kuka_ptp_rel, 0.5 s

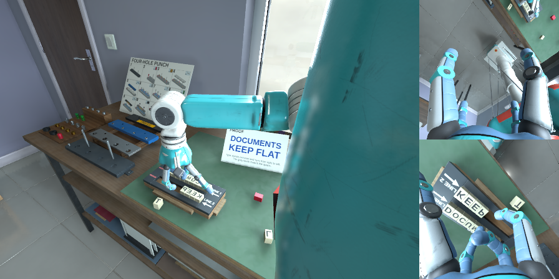R joints 13 38 -22 91 40 -88 23, 392 -375 84, 0 0 -100, 100 -2 0, 73, tips 0 -104 100, 22 0 123, 0 -17 79, -21 0 123. L joints 103 16 -68 89 -78 95 4, 348 -67 477, 0 0 -100, 0 -100 0, 126, tips 0 73 123, 73 0 123, 0 -73 123, -73 0 123. Torso joints 650. Base. Head -60 32. Camera 121 -78 466, 42 -73 -53, -87 -50 0

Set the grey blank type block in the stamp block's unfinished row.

R: PTP_REL {A1 -14.86, A2 2.22, A3 9.41, A4 10.81, A5 -1.39, A6 -0.35, A7 16.68}
R: GRIP(72.8)
